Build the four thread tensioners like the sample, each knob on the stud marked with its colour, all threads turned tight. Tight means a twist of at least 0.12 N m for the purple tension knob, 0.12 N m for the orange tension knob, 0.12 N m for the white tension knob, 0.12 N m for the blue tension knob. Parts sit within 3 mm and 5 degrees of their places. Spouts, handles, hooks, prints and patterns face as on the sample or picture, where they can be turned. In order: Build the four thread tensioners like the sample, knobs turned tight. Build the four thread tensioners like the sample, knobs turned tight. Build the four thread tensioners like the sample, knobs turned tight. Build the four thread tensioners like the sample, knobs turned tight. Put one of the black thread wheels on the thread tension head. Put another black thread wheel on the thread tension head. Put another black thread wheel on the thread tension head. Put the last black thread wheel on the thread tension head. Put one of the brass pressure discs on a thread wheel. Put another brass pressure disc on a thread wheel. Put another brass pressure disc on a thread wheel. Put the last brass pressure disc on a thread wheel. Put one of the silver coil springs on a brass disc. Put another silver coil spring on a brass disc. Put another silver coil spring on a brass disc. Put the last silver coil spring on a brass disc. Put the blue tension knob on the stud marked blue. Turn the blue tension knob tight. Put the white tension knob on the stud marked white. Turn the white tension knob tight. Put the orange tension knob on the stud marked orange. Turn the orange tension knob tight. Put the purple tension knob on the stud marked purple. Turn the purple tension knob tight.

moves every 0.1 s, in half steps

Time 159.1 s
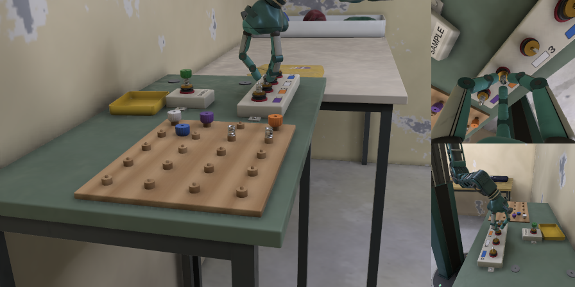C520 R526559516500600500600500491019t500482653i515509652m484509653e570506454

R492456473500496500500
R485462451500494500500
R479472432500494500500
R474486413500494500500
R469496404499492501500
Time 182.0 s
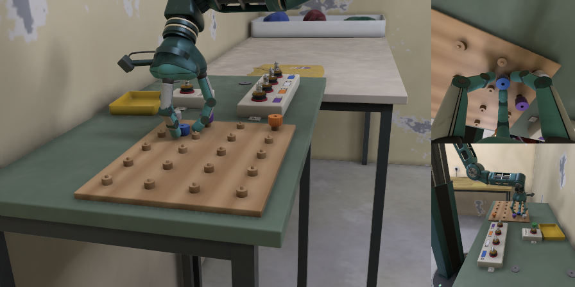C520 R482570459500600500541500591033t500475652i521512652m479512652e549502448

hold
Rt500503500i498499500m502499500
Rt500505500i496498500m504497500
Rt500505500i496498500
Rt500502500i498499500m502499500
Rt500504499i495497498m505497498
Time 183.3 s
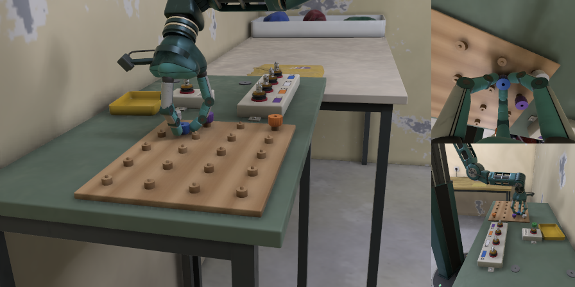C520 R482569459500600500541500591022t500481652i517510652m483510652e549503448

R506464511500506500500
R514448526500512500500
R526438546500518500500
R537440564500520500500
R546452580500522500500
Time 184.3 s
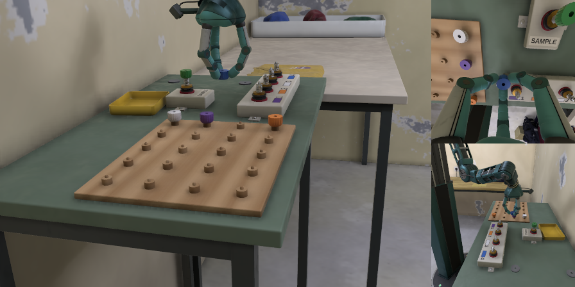C520 R503552495500600500570501572022t500482652i517510652m483510652e558503457

R553500595501522499500
R553500595501522499500
R553500595501522499500
R553500595503522500500
R553500595503522500500
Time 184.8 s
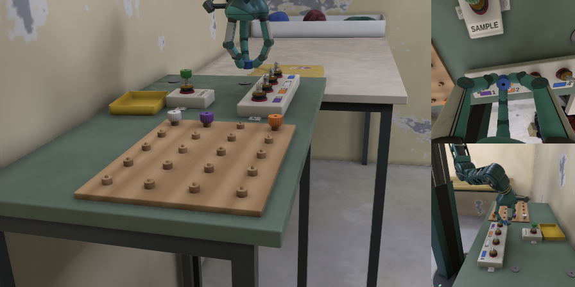C520 R518552520500600500583500556021t500482652i517510652m483510652e561499470

R553500595500522500500
R555498597500522500500
R555498594501522499500
R550500587501522499500
R544500576501522499500
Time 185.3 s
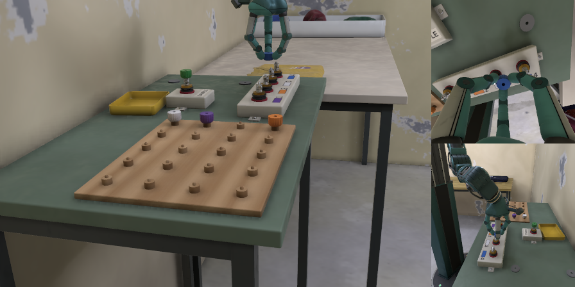C520 R532552544500600499593500538021t500482652i517510652m483510652e565490486

R534500561500522500500
R526500546501522501500
R517504529503518500500
R509508517501516499500
R502508507
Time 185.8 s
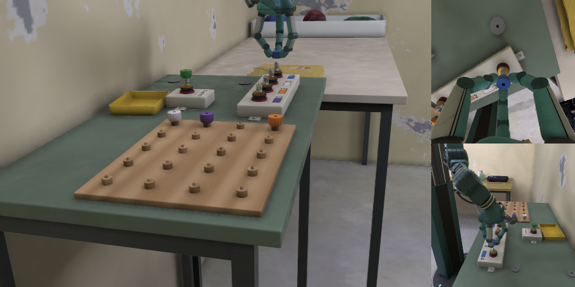C520 R537553554500600500598500522021t500482652i517510652m483510652e567483494

hold
hold
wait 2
R500504500t500507497i490495496m510494496
R499510499t500508496i490494495m511494495
R500512500500504500500
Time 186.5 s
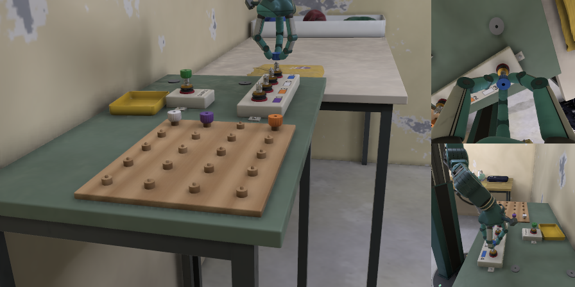C520 R537554554500600500598500521021t500482652i517510652m483510652e567483494

R500510500501514501500
R501506501500552500500t500507497i489494495
R503502500500590500500i489494495
R503500500500610500500i490495496
R501500499500614500500
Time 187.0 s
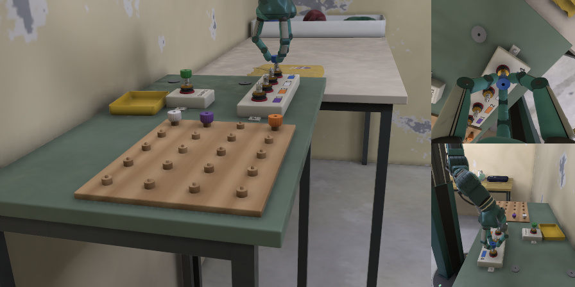C520 R537556554500600500594500466021t500482652i516509652m483510652e568492484

R501500499501610499500
R501500499501602499500t500507497i491495496m509495496
R501500499503566500500t500503499i496498498m504498498
R501500499503520500500t500499500i501500500m499500500
R501500499500466500500
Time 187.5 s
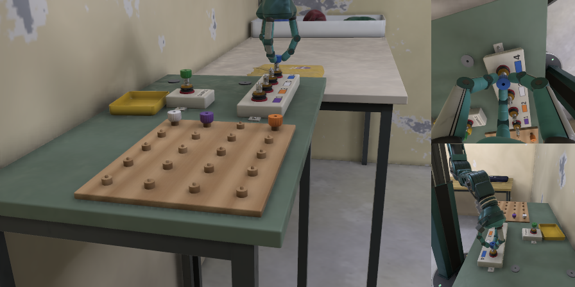C520 R537556554500600501552500415023t500481652i517510652m483510652e566497476

R501500499499422499500t500498500i501501500m499501500
R501502499500396500500t500498500i502501500m498501500
R500500500500388500500
R500500503500386500500
R499498501499388501500i499499500m501499500
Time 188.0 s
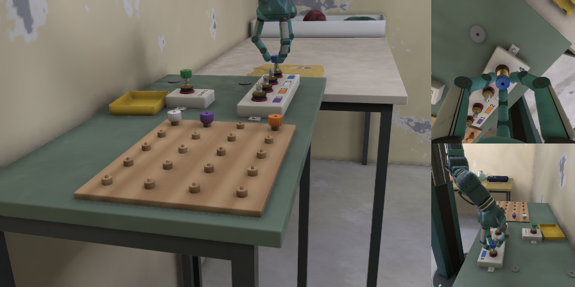C520 R537556554501600500599499485028t500478652i519511652m481511652e568490487

R499498501500422503500t500501499i498499499m502499499
R499498501501472501500t500505498i494496497m506496497
R503500500500520500500t500500501i500500501m501500500
R501498499500552500500t500499500i500500501
R500498500500568500500t500502499i496498498m504498498
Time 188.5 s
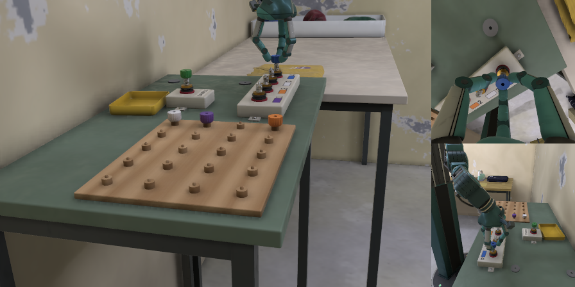C520 R537556554500600500600500508025t500479652i518510652m482510652e568487490

R500500500500570500500t500506497i492496496m508496496
R499500501500550500500t500504499i494497497m505497498
R499500501500522500500t500499500i500500499m500500499
Rt500495501i504503501m496502501
Rt500495501i505503501m495503501
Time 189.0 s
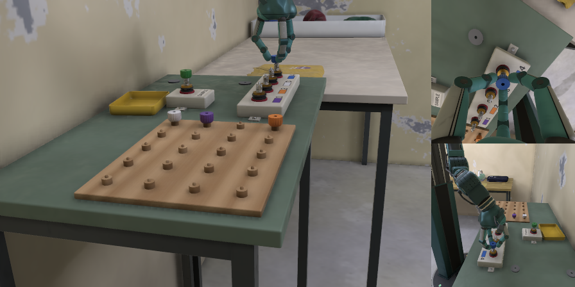C520 R537556554500600500594500466025t500478652i518510652m482510651e568492484

Rt500496501i505503501m495503501
Ri503501500m497502500
R486500503m499500500
R465500511
R463500504
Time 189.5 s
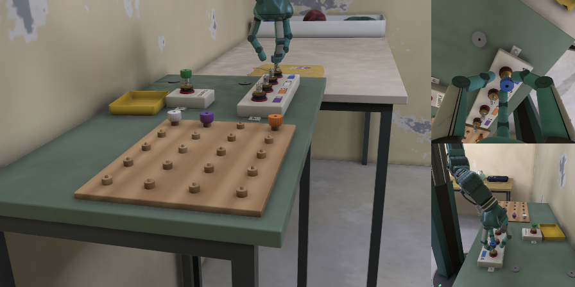C520 R534556555500600500594500467034t500475653i522513652m478513652e566491486

R477500487
R503500479
R526500483
R532502475i497498500
R520500461i495497499
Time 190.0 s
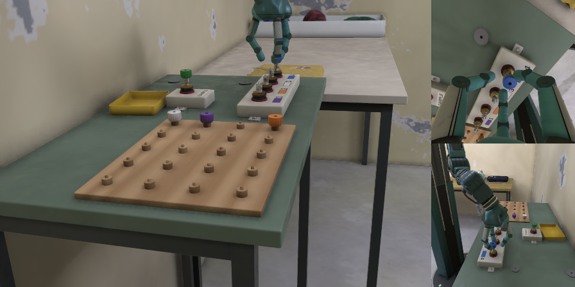C520 R535556552500600500594500467037t500474653i526515653m478513652e568494482

R520500467i494496499
R533502487i492496498
R527502514
R507500534i500500499
R509500541501502499500i502501500
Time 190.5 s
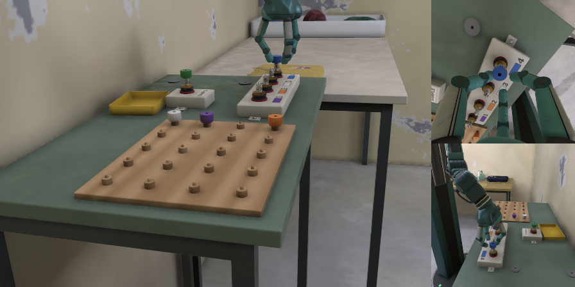C520 R539556550499600500594501467034t500472653i520512652m478513652e570495481

R526500537t500504499
R525502529
R506502520t500507497
R495498512t500506498
R493498505t500502499
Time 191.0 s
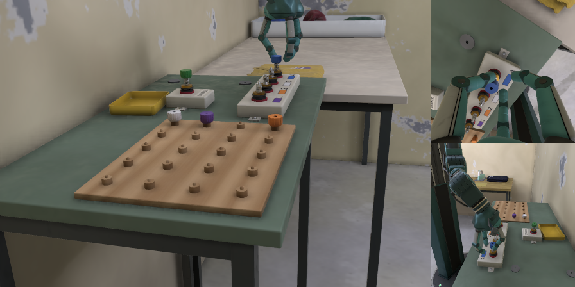C520 R542556557500600500594500466033t500476652i522513652m478513652e570490487

Rt500499500
Rt500498501
hold
R496500507
R488502513
